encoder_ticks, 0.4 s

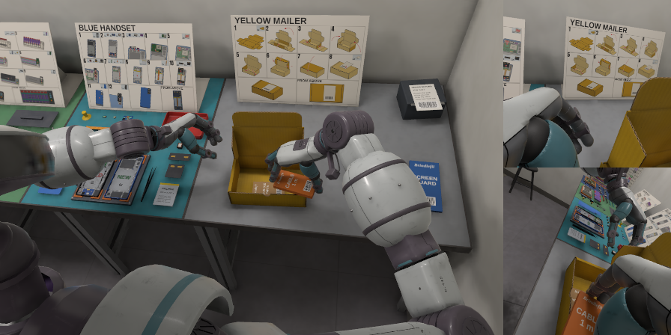R joints 53 49 -34 108 85 -79 -45, 610 -206 116, 0 0 -100, 12 99 0, 105, tips 21 -6 154, 29 120 156, 6 119 154. L joints 63 50 -62 121 28 -53 96, 664 47 132, 11 -63 -77, -98 -18 0, 36, tips 22 -30 153, 30 -86 155, 6 -86 155. Torso joints 496. Base. Camera 22 -358 986, 55 25 -79, 29 -95 -10
2652,2602,1665,3280,3011,1151,1533,105,21,-6,154,29,120,156,6,119,154,2762,2616,1347,3426,2362,1450,3141,36,22,-30,153,30,-86,155,6,-86,155,496,0,0,2048

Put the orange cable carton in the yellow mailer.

2718,2501,1598,3228,3021,1089,1400,90,21,8,156,29,114,158,6,110,154,2762,2616,1347,3426,2362,1451,3141,36,22,-30,153,30,-87,154,6,-86,154,496,0,0,2048
